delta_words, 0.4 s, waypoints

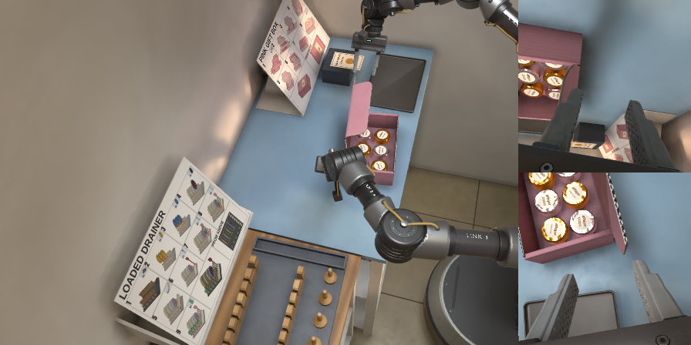R 187 1342 1284, -19 85 -49, -96 -6 28, 54. L 53 1356 904, 0 84 54, -98 -12 18, 42. Base. Camera 2382, -11 83 55, 99 13 0

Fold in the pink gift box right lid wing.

R left 10 up 6 away 2 tipaway 3 cw 1 L right 1 tipaway 0 B500500500
